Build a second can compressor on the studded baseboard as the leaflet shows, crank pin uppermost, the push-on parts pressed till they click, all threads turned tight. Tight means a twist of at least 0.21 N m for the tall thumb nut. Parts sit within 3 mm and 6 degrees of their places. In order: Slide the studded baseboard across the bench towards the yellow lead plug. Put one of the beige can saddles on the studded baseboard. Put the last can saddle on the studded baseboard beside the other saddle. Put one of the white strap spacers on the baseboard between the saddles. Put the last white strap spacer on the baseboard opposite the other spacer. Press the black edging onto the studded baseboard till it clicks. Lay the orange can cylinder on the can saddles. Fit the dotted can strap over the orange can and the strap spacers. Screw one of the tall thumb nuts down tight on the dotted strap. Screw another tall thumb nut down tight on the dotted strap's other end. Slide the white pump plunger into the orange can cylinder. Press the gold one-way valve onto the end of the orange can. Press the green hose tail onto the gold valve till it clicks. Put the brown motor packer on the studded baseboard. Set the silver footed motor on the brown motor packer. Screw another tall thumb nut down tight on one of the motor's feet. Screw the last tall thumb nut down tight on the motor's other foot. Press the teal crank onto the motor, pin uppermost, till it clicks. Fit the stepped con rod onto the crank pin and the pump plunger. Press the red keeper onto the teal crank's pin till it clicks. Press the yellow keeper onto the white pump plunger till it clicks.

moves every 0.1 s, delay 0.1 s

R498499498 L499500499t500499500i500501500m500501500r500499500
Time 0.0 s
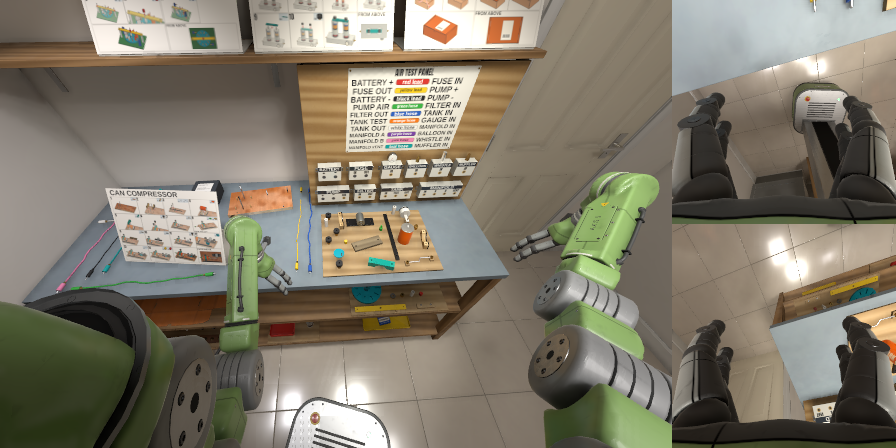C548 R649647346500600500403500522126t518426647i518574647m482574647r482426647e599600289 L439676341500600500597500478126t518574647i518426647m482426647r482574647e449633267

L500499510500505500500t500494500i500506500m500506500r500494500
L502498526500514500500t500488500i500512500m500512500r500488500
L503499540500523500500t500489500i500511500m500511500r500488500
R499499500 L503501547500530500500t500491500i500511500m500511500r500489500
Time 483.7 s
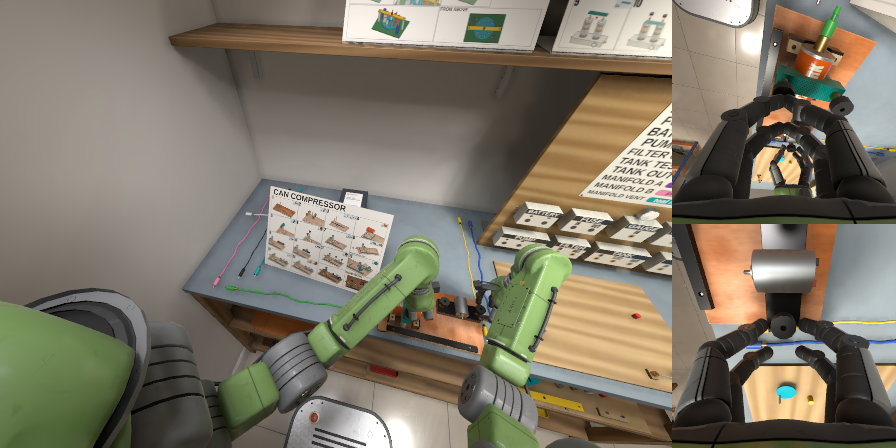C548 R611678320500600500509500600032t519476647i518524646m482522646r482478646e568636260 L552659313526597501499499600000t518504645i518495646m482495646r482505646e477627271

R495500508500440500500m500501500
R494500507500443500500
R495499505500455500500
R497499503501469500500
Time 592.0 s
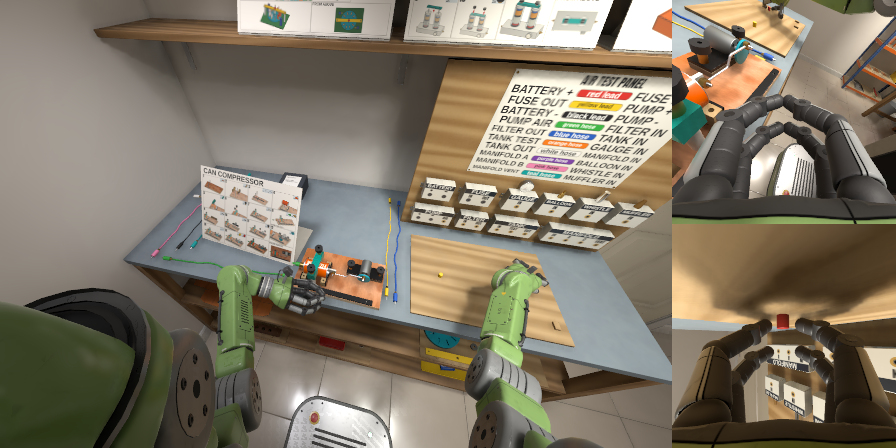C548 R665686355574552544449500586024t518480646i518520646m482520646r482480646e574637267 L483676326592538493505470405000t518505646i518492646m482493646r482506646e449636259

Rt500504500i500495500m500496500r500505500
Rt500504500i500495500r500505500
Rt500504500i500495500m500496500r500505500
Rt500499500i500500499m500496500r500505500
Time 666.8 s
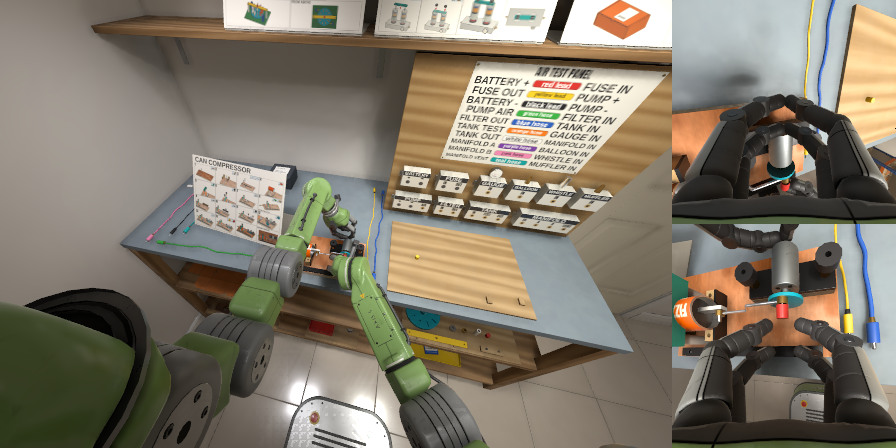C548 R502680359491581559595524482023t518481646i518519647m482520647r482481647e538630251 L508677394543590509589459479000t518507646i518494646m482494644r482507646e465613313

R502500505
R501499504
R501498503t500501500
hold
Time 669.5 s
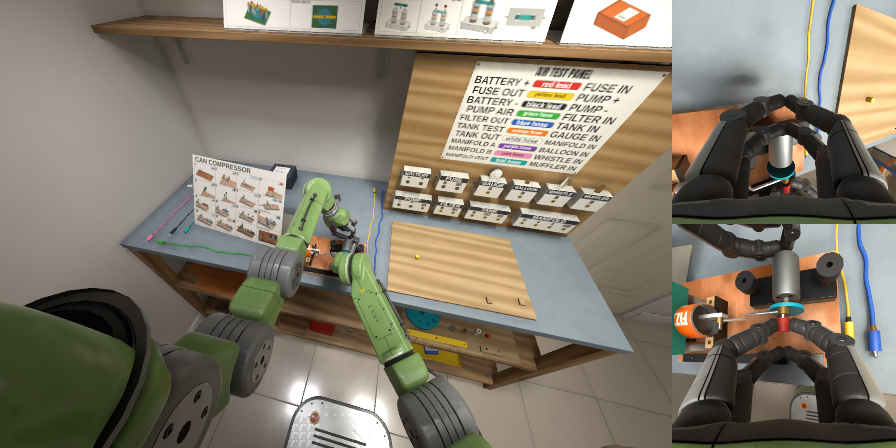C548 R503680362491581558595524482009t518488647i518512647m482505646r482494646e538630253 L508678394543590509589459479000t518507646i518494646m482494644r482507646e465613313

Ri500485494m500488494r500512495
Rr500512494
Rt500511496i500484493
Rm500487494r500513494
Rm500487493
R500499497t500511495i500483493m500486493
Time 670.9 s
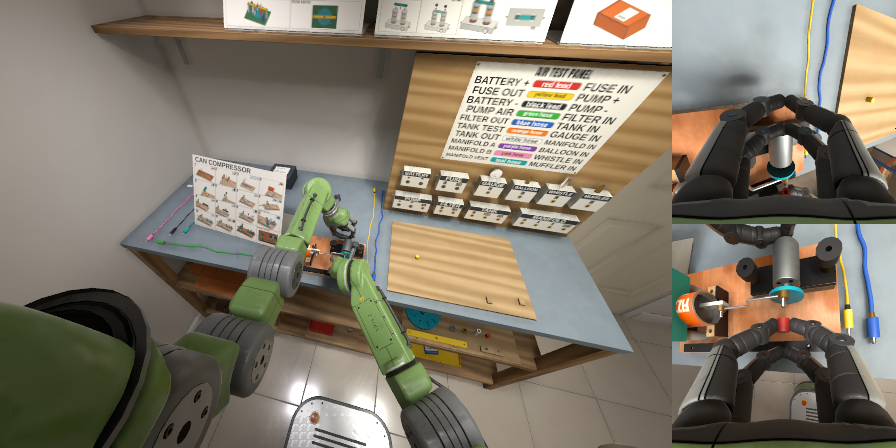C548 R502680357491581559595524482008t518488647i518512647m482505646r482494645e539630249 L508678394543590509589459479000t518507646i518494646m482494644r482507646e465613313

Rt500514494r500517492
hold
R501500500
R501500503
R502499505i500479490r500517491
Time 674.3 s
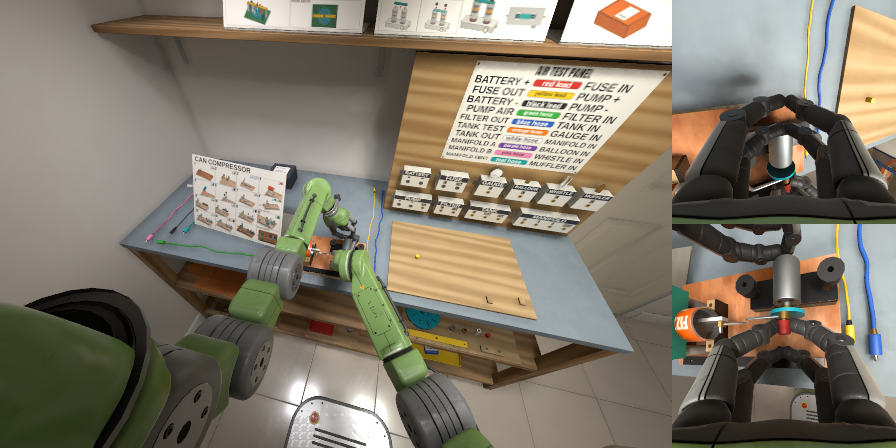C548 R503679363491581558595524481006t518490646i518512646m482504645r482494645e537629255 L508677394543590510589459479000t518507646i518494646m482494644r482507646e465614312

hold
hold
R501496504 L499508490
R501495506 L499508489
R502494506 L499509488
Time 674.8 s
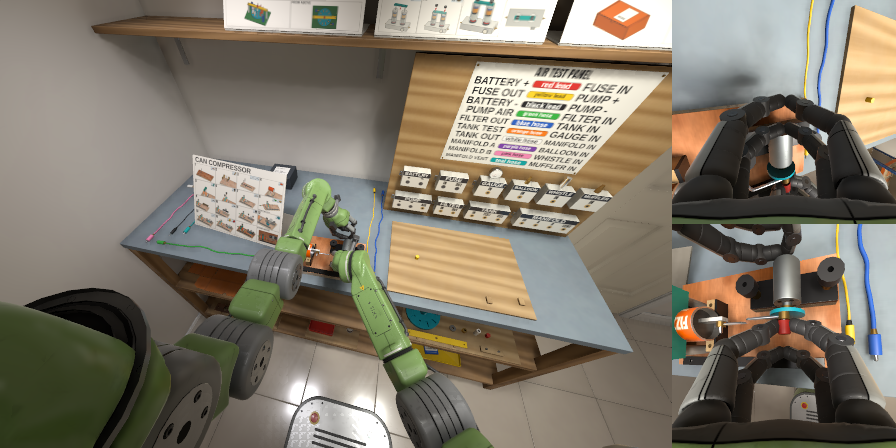C548 R503680363491581558595524481006t518490646i518512646m482504645r482494645e537629255 L508678394544589510589459479000t518507646i518494646m482494644r482507646e465614312

R502493507 L498510487
R501493508
R502493508 L498511486
hold
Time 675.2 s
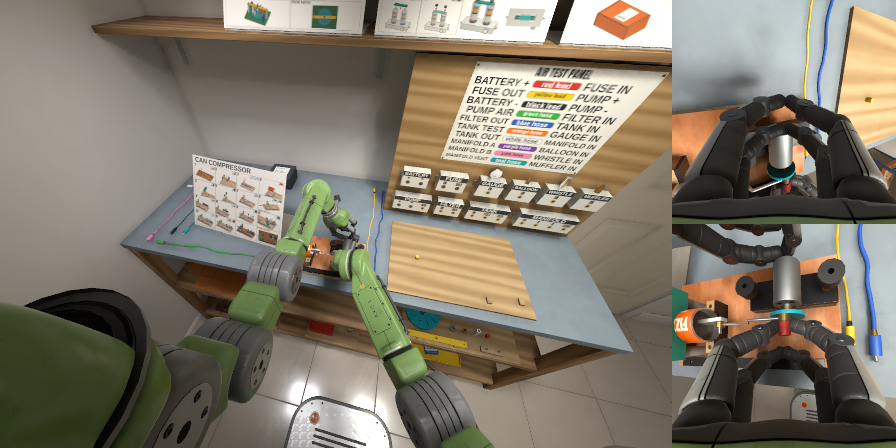C548 R503680363491581557595524481006t517490646i518512646m482504645r482494645e537629255 L508678394544589511589459479000t518507646i518494646m482494644r482507646e464615311

hold
hold
R501494505 L499510489
R501495503 L499508491
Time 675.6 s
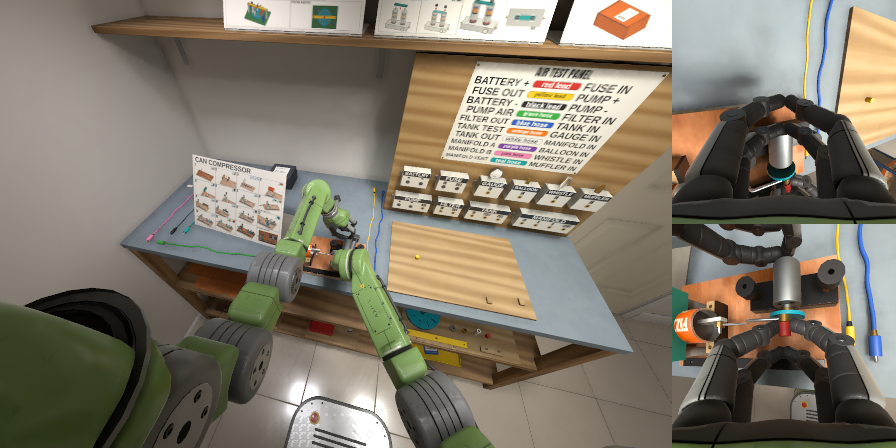C548 R503680363491581557595524481006t517490646i518512646m482504645r482494645e537629255 L508678394544589511589459478000t518507646i518494646m482494644r482507646e464615311

R501497501 L500506493
R501498500 L500505495
R500499499 L500504496
R500500497
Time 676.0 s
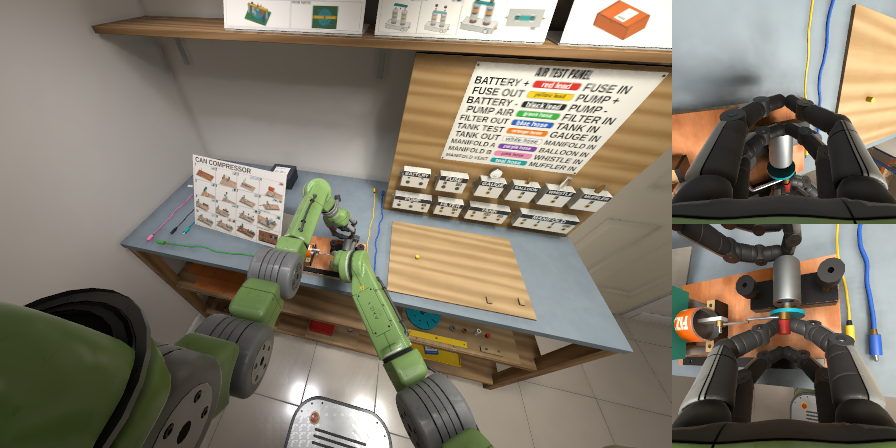C548 R503680363491581558595524481006t518490646i518512646m482504645r482494645e537629255 L508678394543590509589459479000t518507646i518494646m482495643r482507646e465614313

hold
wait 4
R500500497
R500500496
hold
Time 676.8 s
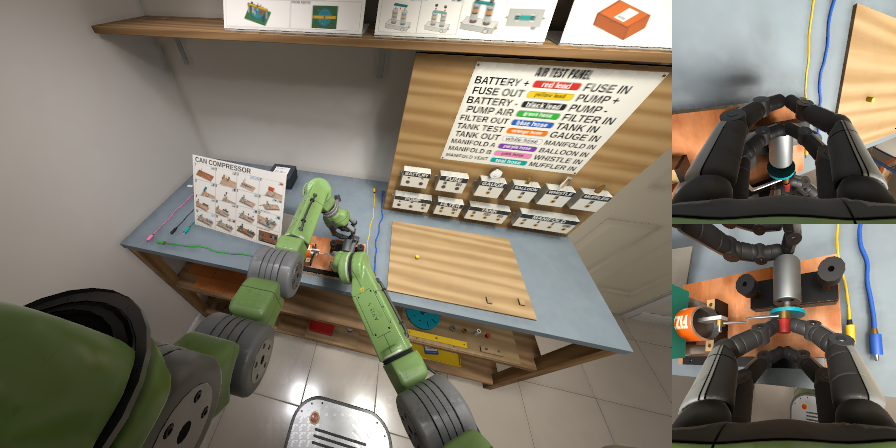C548 R503680363491581559595524482006t518490646i518512646m482504645r482494645e537630254 L508678394543590509589459479000t518507646i518494646m482495643r482507646e465613313

R500500495i501462475
Ri501462475
Ri502462475
Rt499526485i502462475
Ri502462475
Ri502462475
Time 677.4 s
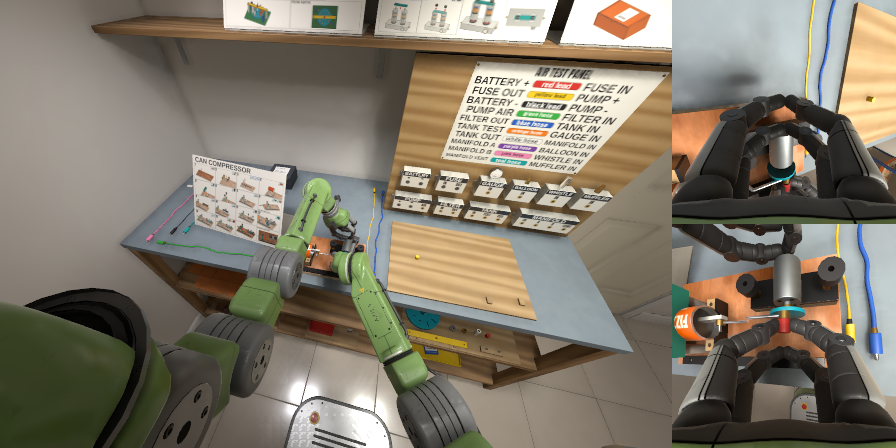C548 R503680362491580559595524482006t518490646i518512646m482504645r482494645e538630253 L508678394543590508589459480000t518507646i518494646m482495643r482508646e465613313

Ri502462475
R500499498i502462475 Lm500498502
Ri503462475
Ri503462475
Ri503462475 Lm500498501r500497498
R500499499i503462475
Ri503462475
Rm500467475r500533476 Lr500497499
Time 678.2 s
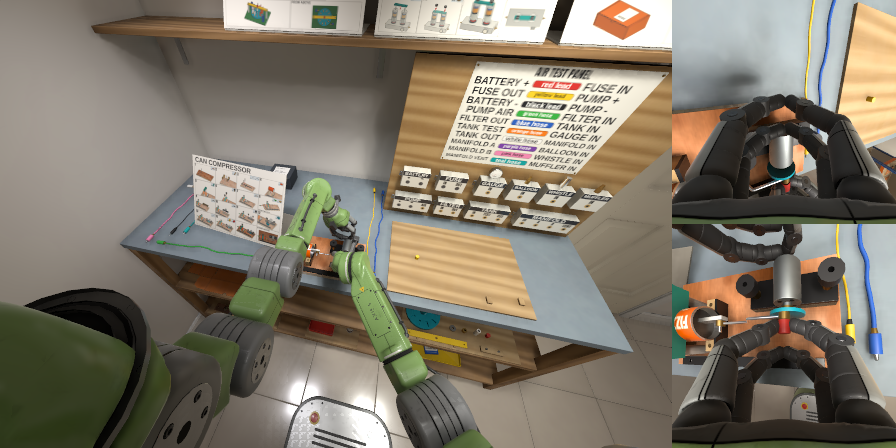C548 R503680363491581558595524481006t518490646i518512646m482504645r482494645e537630254 L508678394543590508589459480000t518507646i518494646m482495643r482508645e465613313

hold
Rt500525486i500463477m500469477r500531478
Rt500513494i500481491m500486491r500514491
Rt500499500i500499500m500503500r500497500
Ri500501500m500505500r500495500
Rt500499500i500501500m500505501r500495501
Rt500498499i500501499m500505500r500495500
Rt500497499i500502499 Lr500496499
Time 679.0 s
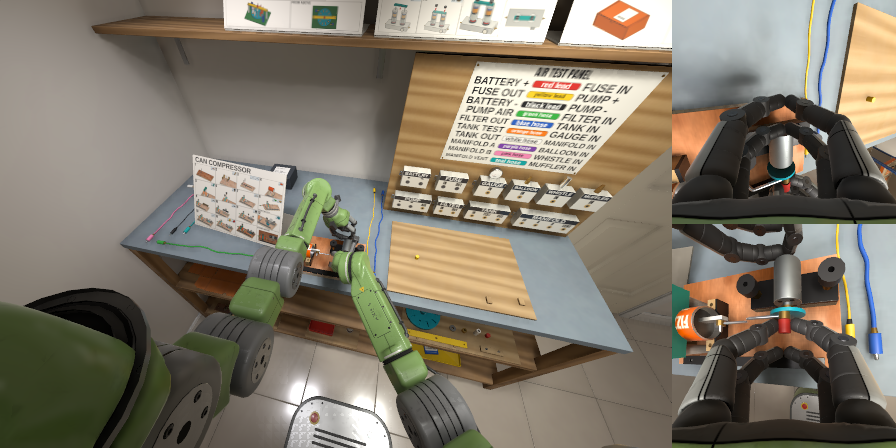C548 R502680363491581559595524482011t518488646i518515647m482508645r482490645e537630254 L508678394543590509589459480000t518507646i518494646m482495643r482508646e465613313

Rt500490500i500508499m500513501r500489501
Rt500492501i500508500
Rt501496501i500504500
hold
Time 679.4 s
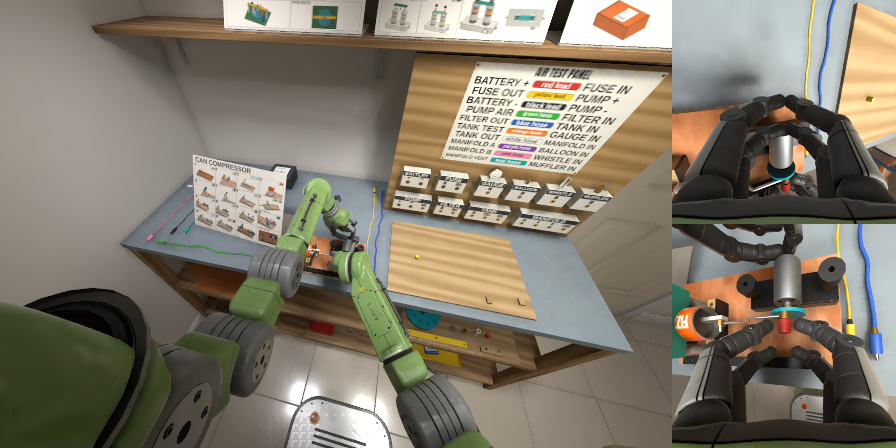C548 R502680363491581558595524482025t518479646i518520646m482519646r482481646e537630254 L508678394543590509589459480000t518507646i518494646m482495643r482508646e465613313

R500497492m500501500 L501495499500501500500
R500494483 L502484503500502500500
R503490480500503502500 L501478505505512501500
R509488484498508505500 L499482504513527503500m500501500
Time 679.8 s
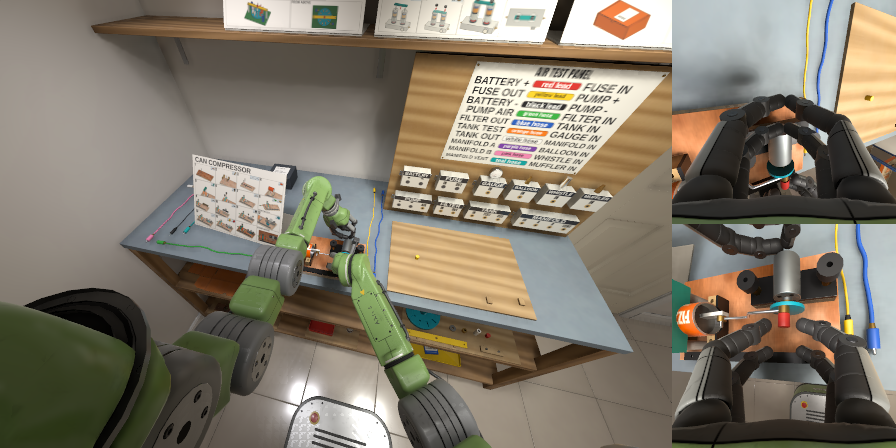C548 R502679359491581559595524482026t519479647i518521646m482522646r482478646e538630251 L509676395543590508589459478000t518507646i518494646m482493644r482507646e465612314

R519488492497515510500m500499500r500501500 L497489501517538504500t500503500i500498501m500493502r500504501
R529491501495523514500 L496492500518542504500t500501500m500496502r500502501
R534493507494528517500 L495494499518543503500r500501501
R533495509494530517500 L494496499518543503500i500500501r500499500
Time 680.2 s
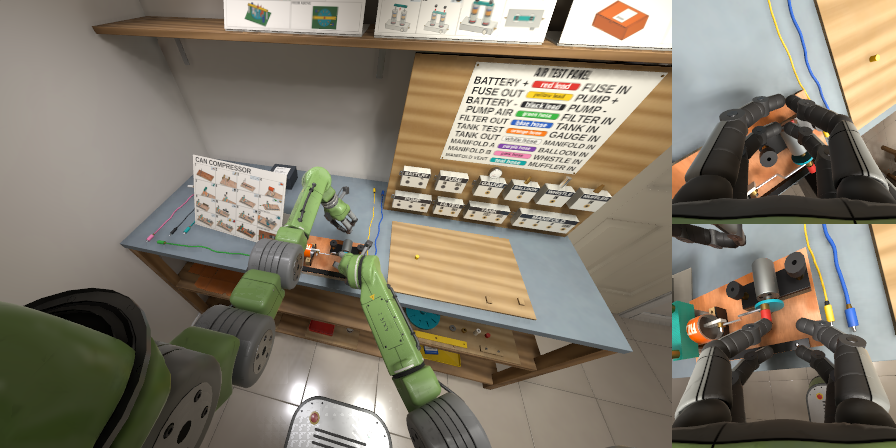C548 R510674357492582557585535461026t519479647i518521646m482522646r482479646e541630248 L508670396542590506568473432000t518509646i518493647m482489646r482508646e465610317

R531496508495531517500 L494496498519543503500t500499501i500501500m500502500r500498500
R529496508495531517500 L494497497518543503500m500503500r500498500
R528496507495531517500 L494498496518543503500t500503500i500502499m500503500r500498500
R527496508495531516500 L494497498518544503500t500503500m500503500r500498500
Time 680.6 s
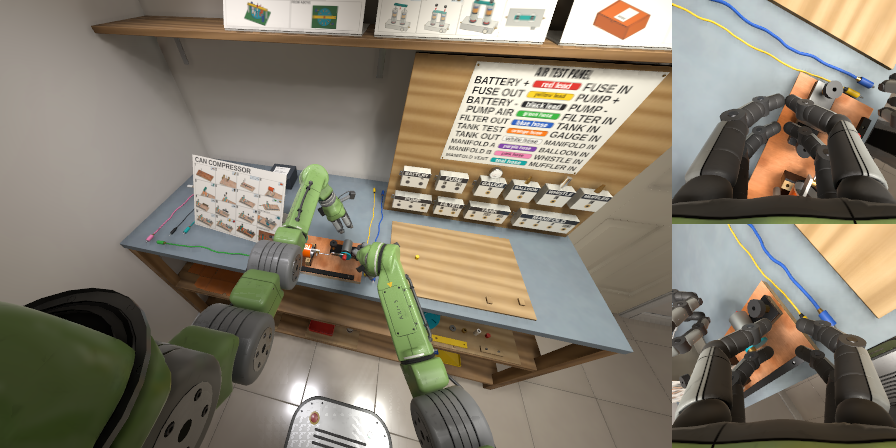C548 R523673360495585553549548427026t519479647i518521646m482521646r482479646e543629252 L505669396541591504514498401000t518508647i518493647m482490646r482507647e464612317

R526498508496531515500 L494499497517544503500t500502500m500504500
R525498508496532515500 L494499498517543502500t500501500m500502500r500500499
R525498508496532515500 L494499497517543501500t500489495i500516492m500515492r500485492
R525497508497532515500 L494499497517544502500t500479489i500529481m500528482r500470481
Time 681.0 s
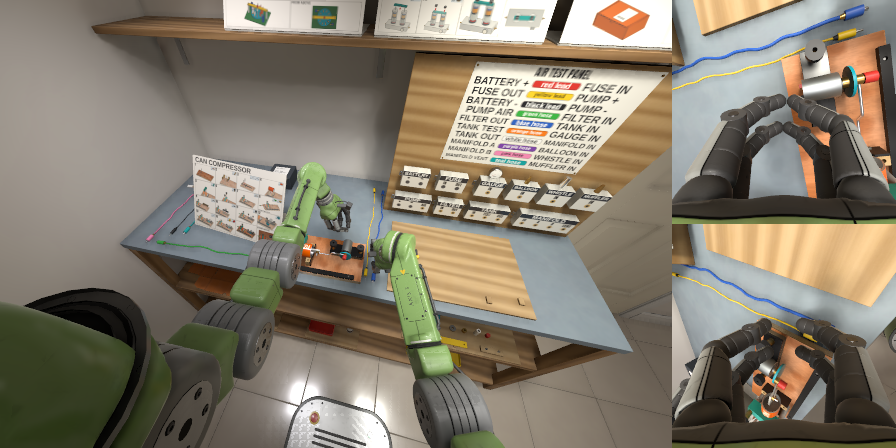C548 R534672364498587549499549413026t519479647i518521646m482521646r482479646e544628257 L502669395540592502453522415000t518511647i518494647m482492647r482506647e463612318

R525498507497532514500 L494499497517544502500t500474485i500535474m500535475r500464474
R525499507497532514500 L495499497517544501500t500482490i500526483m500526484r500473483
R526498508497533513500 L495499497517544501500t500489494i500516490m500517490r500483490
R526499509497533513500e507491518 L494500497516544501500t500497497i500507496m500507496r500493496
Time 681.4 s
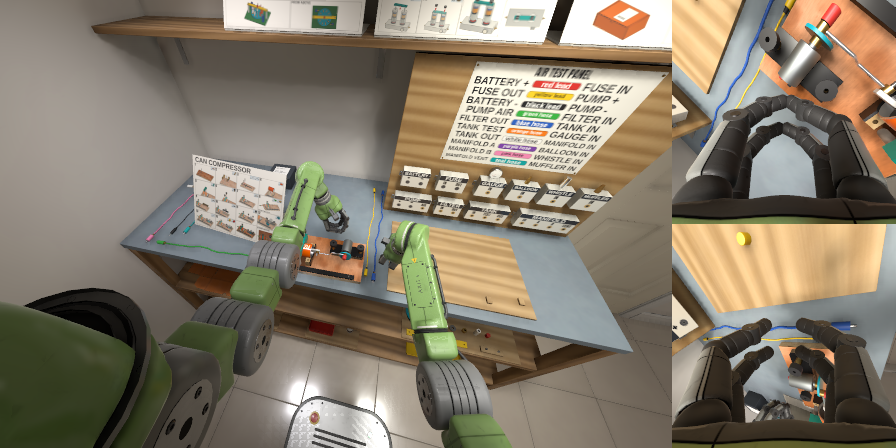C548 R545672367501590545450539423026t519479647i518521646m482521646r482479646e547627263 L500669394538592500413536468000t518507645i518498645m482494645r482504645e463614318

R526499509498533513500 L494500497516544500500t500502500i500499500m500500499r500500499
R526499509498533512500 L494500497516544500500m500500499
R527499510498534512500 L494499496516544500500m500500499
R529500510499534512500 L494499496516544500500
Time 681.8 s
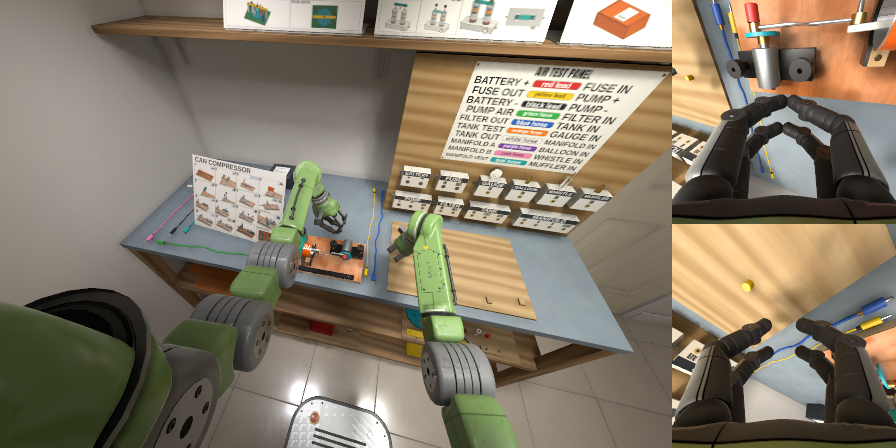C548 R556672372504592540413523456026t519479647i518521646m482521646r482479646e550624270 L497669394537593497413535535000t518510645i518496645m482492645r482506645e462614319

R531501511499533511500 L494500496515544500500t500489494i500516491m500516491r500484491
R533502512499533510500 L494500496515544499500t500480488i500528481m500529482r500472481
R529505513500529508500 L493500496515544499500t500480488i500528480m500529481r500472480
R523509511500522506500 L492501496515544499500t500488493i500518488m500519489r500481488
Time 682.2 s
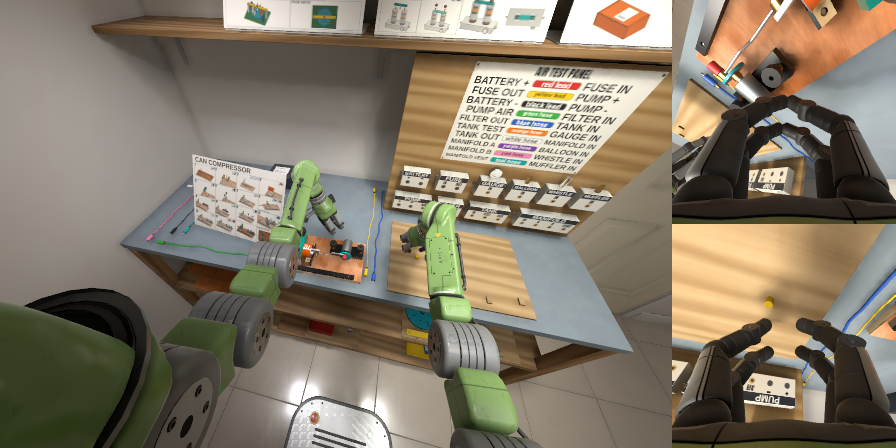C548 R569673377507594535400507502026t519479647i518521646m482521646r482479646e554621278 L495669393535593495454522586000t518508644i518498644m482493644r482504644e461615319

R514508507500513504500 L492501497514540499500t500495497i500509495m500509495r500491495
R506503502 L493501496512535499500t500502500i500499500m500499500r500501500
R501500499501501500500 L495500496507524499500t500503501i500497502m500497501r500502501
Li500497501r500502501
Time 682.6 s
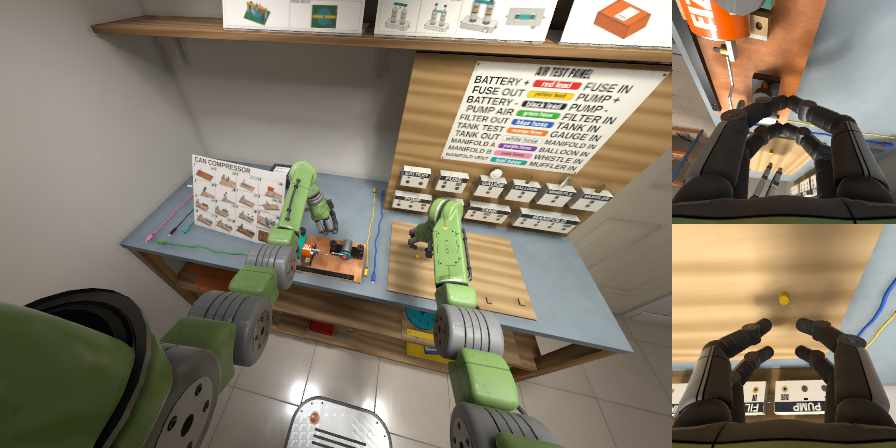C548 R576676380508594532403500524026t519479647i518521646m482521646r482479646e557619283 L491670392533594494510503599000t518510644i518497644m482493644r482505644e460617318

R499499498 L499498498501502500500
Lt500489495i500515492m500516492r500485492
Lt500479488i500528481m500529482r500471481
Lt500477486i500531477m500532478r500468477
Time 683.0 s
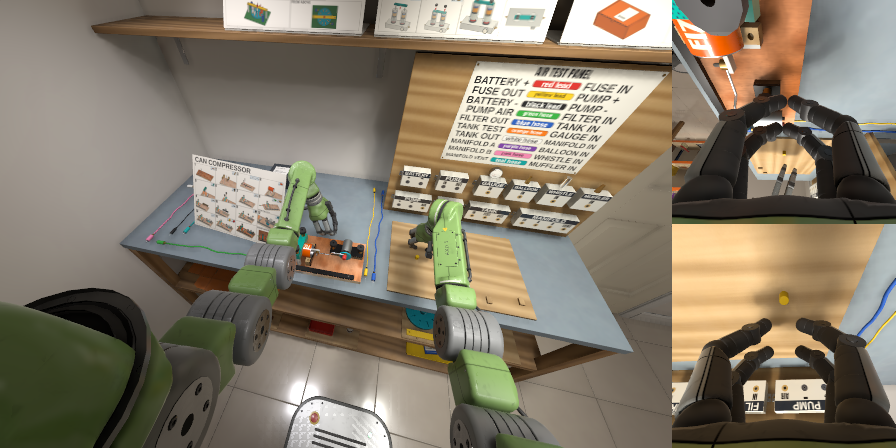C548 R576676380509594533403500524026t519479647i518521646m482521646r482479646e557620283 L491670391533594493520500598000t518510644i518497644m482492644r482505644e460617319

Lt500485492i500522486m500523487r500477486
Lt500492496i500512493m500514493r500487492
Lt500499499i500503499m500504498r500497498
L500498498t500504501i500496502m500497501r500503501
Li500496502r500503501
L500499498
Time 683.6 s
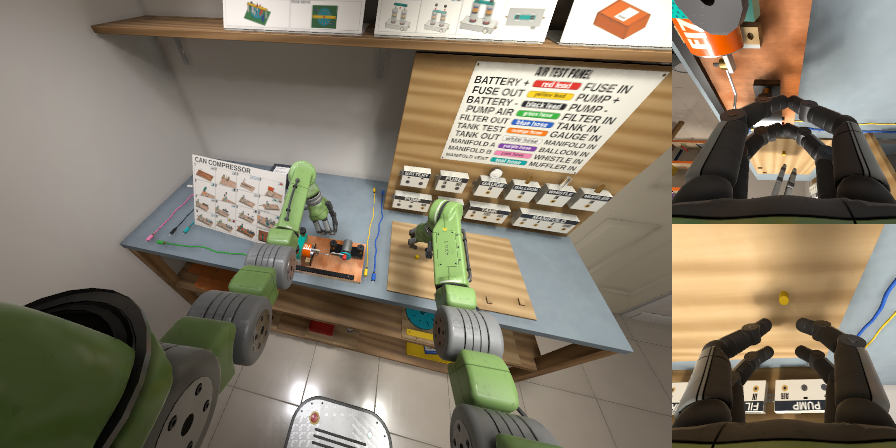C548 R576676380509594533403500524026t519479647i518521646m482521646r482479646e557620283 L491670391533594493520500598000t518511644i518497644m482492644r482505644e460617319

Lt500489495i500514492m500515493r500485492
Lt500479489i500528481m500528483r500471482
Lt500478487i500530478m500530479r500469478
Lt500486493i500521487m500521487r500479487
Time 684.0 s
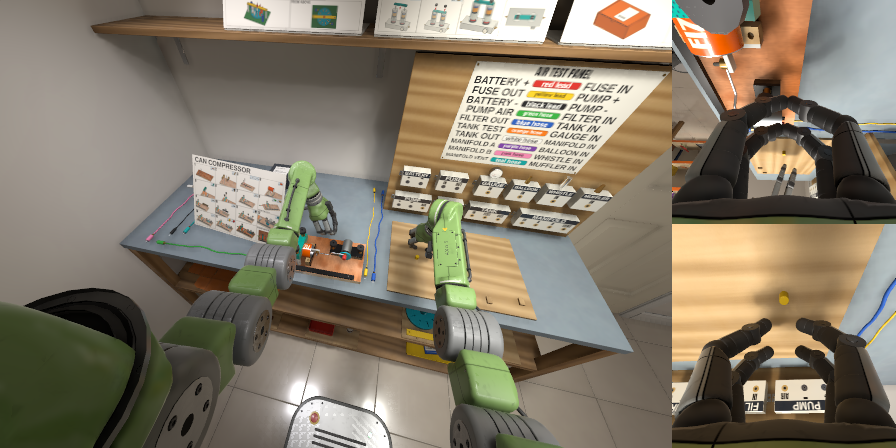C548 R576676380508594533403500524026t519479647i518521646m482521646r482479646e557620283 L491670391533594493520500598000t518509643i518498643m482493643r482504643e460617319

Lt500493497i500511494m500512494r500488494
Lt501500500i500502499m500502499r500498499
Lt500504502i500496503m500496502r500504502
Lt500504501i500496502
Lm500498501
Lt500489495i500514491m500515492r500485492
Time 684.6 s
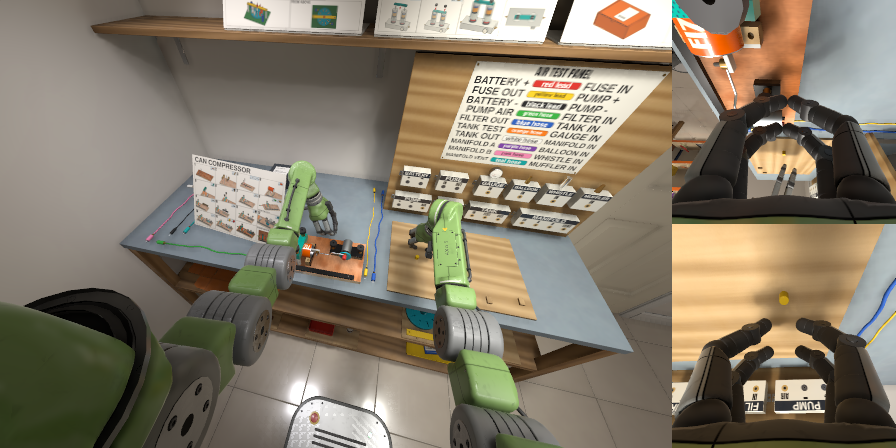C548 R576676380508594533403500524026t519479647i518521646m482521646r482479646e557620283 L491670391533594493520500598001t518512644i518495645m482490644r482506644e460617319

Lt500478489i500529480m500529482r500471481
Lt500478487i500530478m500531479r500470478
Lt500486493i500521488m500521488r500479487
Lt500493496i500511494m500512494r500488493
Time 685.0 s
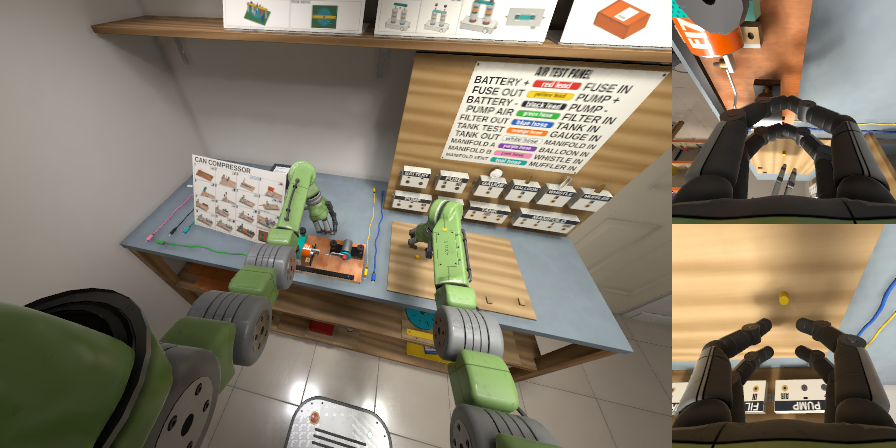C548 R576676380509594533403500524026t519479647i518521646m482521646r482479646e557620283 L491670391533594493520500598000t518508643i518498643m482493643r482503643e460617319

Lt500501500i500502500m500502500r500498500
Lt500504501i500496502m500496502r500504502
Lt500504501
Lt500501500i500498501m500499500r500501500
Lt500489495i500515491m500516491r500484491
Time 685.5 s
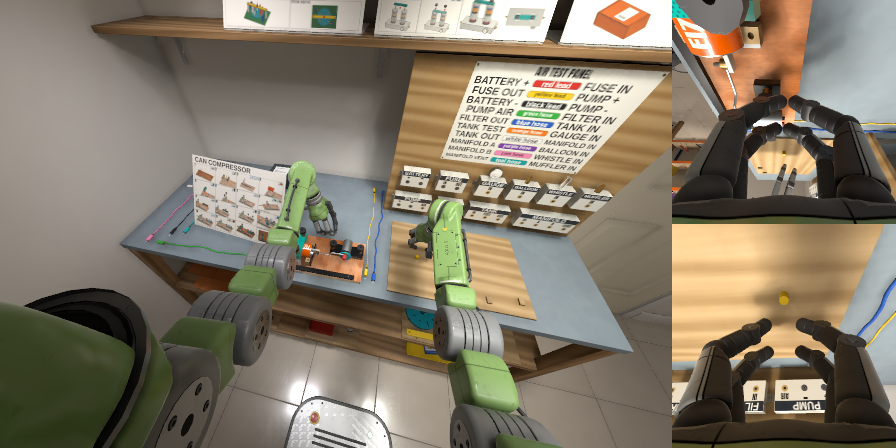C548 R576676380509594533403500524026t519479647i518521646m482521646r482479646e557620283 L491670391533594493520500598001t518512644i518495645m482490644r482507644e460617319

Lt500478489i500529480m500530481r500471480
Lt500478488i500529479m500530480r500470479
Lt500486493i500520487m500521488r500479487
Lt500494497i500511494m500511495r500488494
Lt500501500i500502500m500502500r500498500
Lt500505501i500496502m500496502r500504502
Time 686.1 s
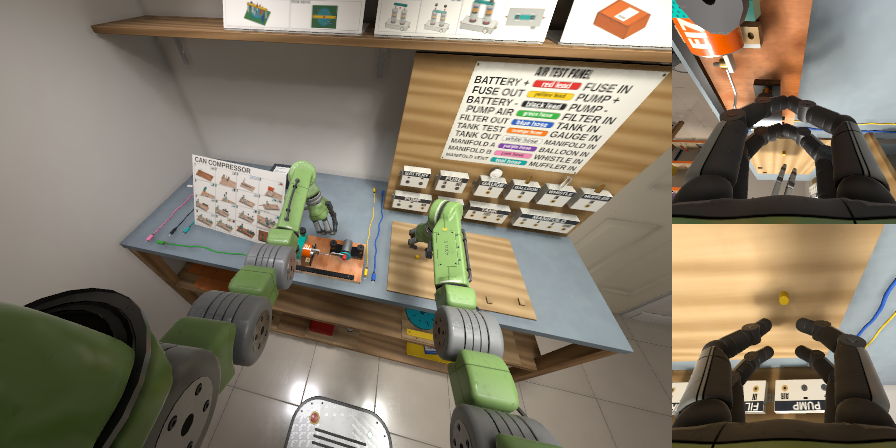C548 R576676380509594533403500524026t519479647i518521646m482521646r482479646e557620283 L491670391533594493520500598000t518508643i518498643m482493643r482504642e460617319

Lt500504501i500496502
Lt500499500i500499500m500500499r500499499
Lt500487495i500517491m500517491r500483491
Lt500477488i500530479m500530481r500470480
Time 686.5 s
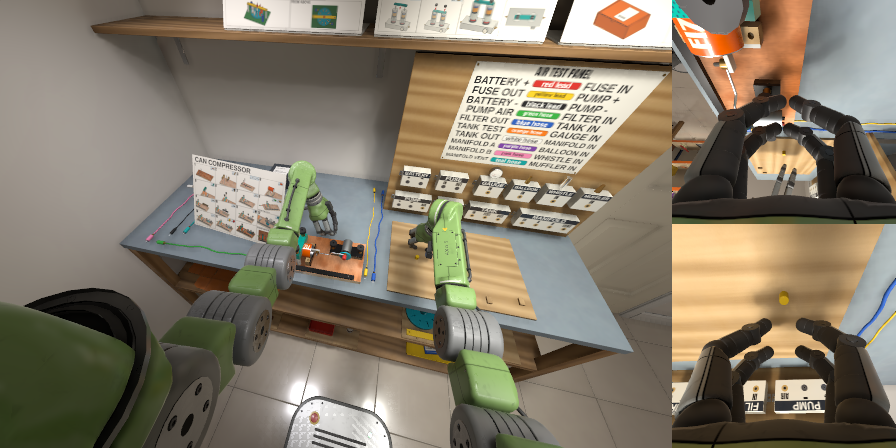C548 R576676380509594533403500524026t519479647i518521646m482521646r482479646e557620283 L491670391533594493520500598001t518512644i518495644m482490644r482507644e460617319

Li500528480m500529481r500471480
R500500498501500500500 Lt500485491i500522485m500523486r500478485
R499504494506500498500 Lt500493495i500512492m500513492r500488492
R498509489513500496500 Lt500510501i500489501m500492501r500510501
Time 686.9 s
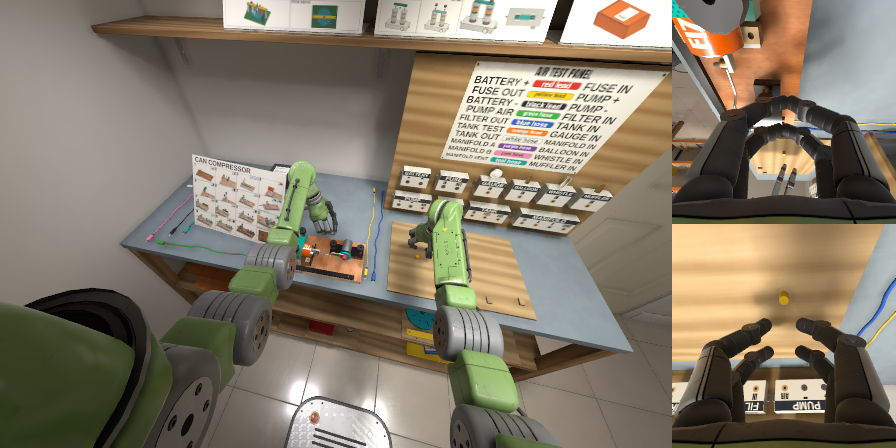C548 R576676380508594533403500524026t519479647i518521646m482521646r482479646e557620283 L491670391533594493520500598000t518508643i518498643m482494642r482503642e460617319

R496513485520500495500 Lt500523503i500471504m500475504r500528504
R496514485525500494500 Lt500523503i500469505m500473504r500529504
R497516490523500494500 Lt500514502i500479503m500481503r500520503
R499517498518500496500 Lt500503501i500492501m500493501r500507501
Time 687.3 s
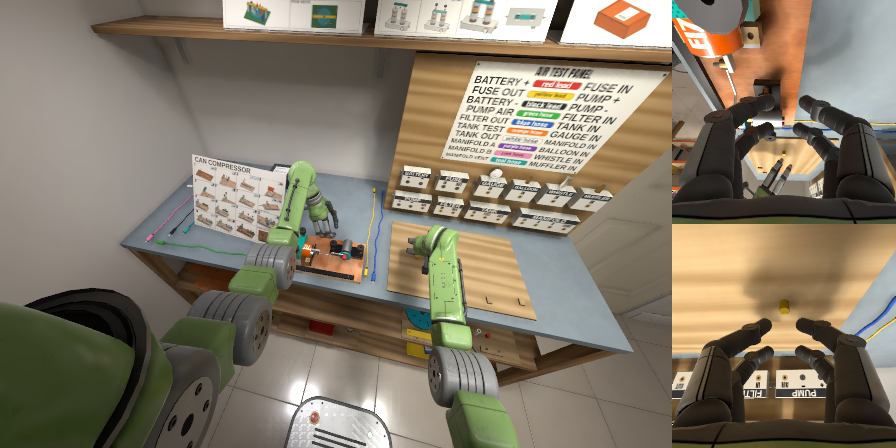C548 R575680376515582556403501524026t519479647i518521646m482521646r482479646e553634265 L491670391533594493520500598035t518528645i518476646m482475646r482525646e460617319

R501516505510500498500 Li500499500m500500501r500500501
R503512508504500499500 Lt500498500i500502500m500502500r500498500
R502506506 Lt500498500
Lt500498500i500502500m500502500r500498500
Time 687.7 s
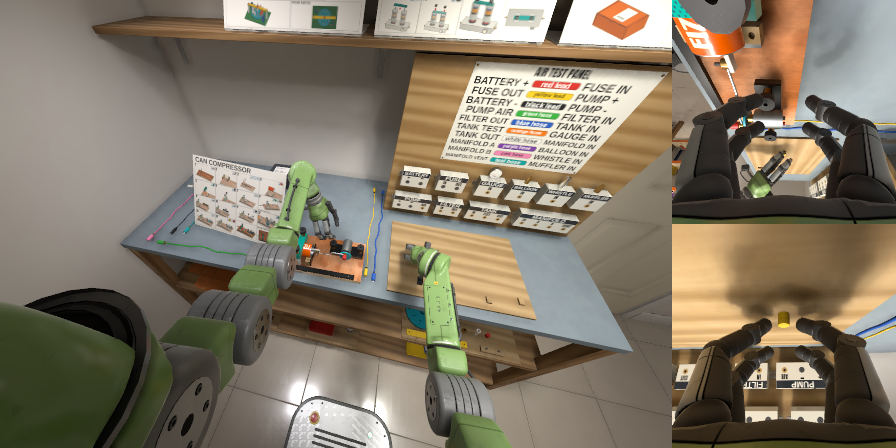C548 R575686378518571568403500525026t519479647i518521646m482521646r482479646e552639259 L491670392533594493520500598046t518531646i518469647m482469647r482531647e460617319

Li500502500m500502500
R500498498 Lt500499500m500502500r500498500
hold
Lm500501500
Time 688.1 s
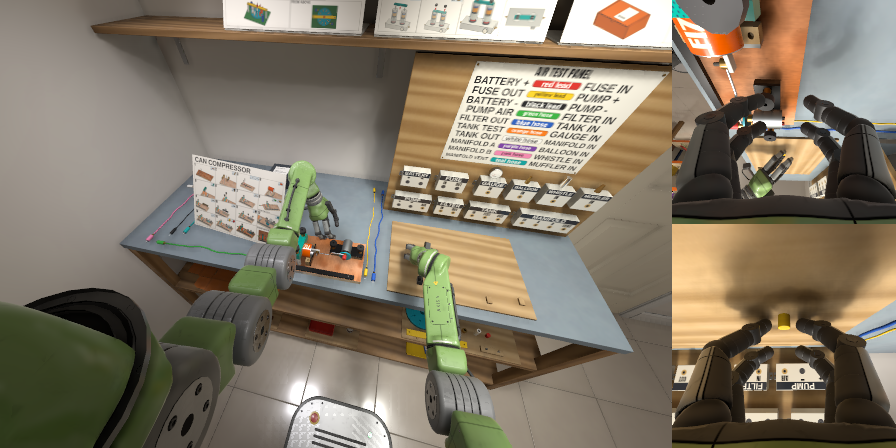C548 R575687379518571568403501524026t519479647i518521646m482521646r482479646e552639259 L491670391533594493520500598041t518529646i518471647m482471647r482529647e460617319

R500500500 Lt500499501i500501500m500501500
R500500501 Lr500499500
R500500500 Lt500499500m500501500
Lr500499500
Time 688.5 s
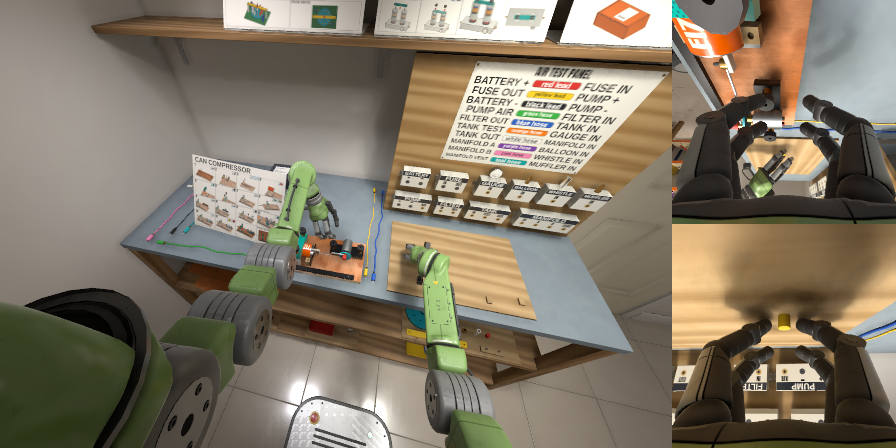C548 R575687379518571568403501524026t519479647i518521646m482521646r482479646e552639259 L491670391533594493520500598040t518528647i518472647m482472647r482528647e460617319

hold
hold
Rt500505500i500496500m500496500r500504500
R499498498
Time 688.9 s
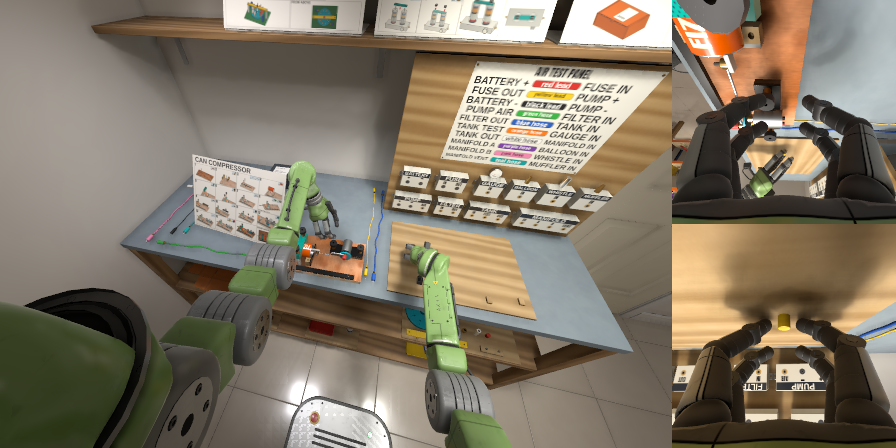C548 R575687379518571568403501524026t519479647i518521646m482521646r482479646e552639259 L491670391533594493520500598039t518527646i518472647m482473647r482527647e460617319

Rt500505500i500496500m500496500
Rt500505500i500496500m500496500r500504500
Rt500505500i500496500m500496500r500504500
Rt500505500i500496500m500496500
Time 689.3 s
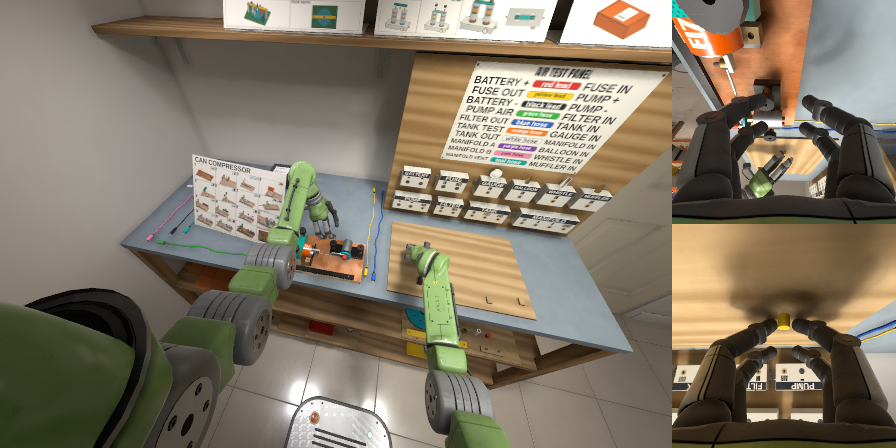C548 R575687379518571568403501524014t519487647i518516646m482516646r482484646e552639259 L491670391533594493520500598039t518527646i518472647m482473647r482527647e460617319

Rt500503500i500499500m500496500r500504500
Rt500499500i500501500m500496500r500504500
Rm500496501
Rm500496500r500504500
